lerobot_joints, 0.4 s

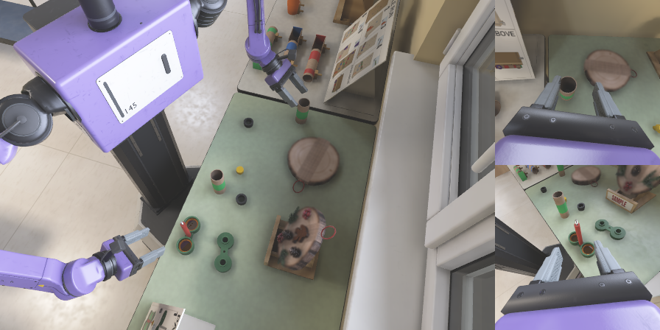R joints 46 93 86 122 134 42 -123, 295 -228 144, 6 82 -57, 100 -7 0, 62. L joints 55 119 54 138 -63 43 117, 269 431 139, 75 13 -64, 17 -99 0, 61. Torso joints 806. Base. Camera 681 -236 1041, -35 34 -87, 73 68 -2
{"right_j1.pos": 46.2, "right_j2.pos": 93.0, "right_j3.pos": 85.8, "right_j4.pos": 122.5, "right_j5.pos": 133.8, "right_j6.pos": 42.3, "right_j7.pos": -123.4, "right_grip.pos": 66, "left_j1.pos": 55.2, "left_j2.pos": 118.5, "left_j3.pos": 53.5, "left_j4.pos": 138.4, "left_j5.pos": -63.5, "left_j6.pos": 42.6, "left_j7.pos": 116.9, "left_grip.pos": 65, "t1.pos": 806.0, "forward.pos": 0.0, "left.pos": 0.0, "turn_left.pos": 0.0}

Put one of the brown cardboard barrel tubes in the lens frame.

{"right_j1.pos": 46.2, "right_j2.pos": 93.0, "right_j3.pos": 85.8, "right_j4.pos": 122.5, "right_j5.pos": 133.8, "right_j6.pos": 42.2, "right_j7.pos": -123.4, "right_grip.pos": 66, "left_j1.pos": 55.7, "left_j2.pos": 119.8, "left_j3.pos": 51.0, "left_j4.pos": 137.7, "left_j5.pos": -65.2, "left_j6.pos": 45.0, "left_j7.pos": 118.9, "left_grip.pos": 65, "t1.pos": 806.1, "forward.pos": 0.2, "left.pos": 0.0, "turn_left.pos": 0.0}
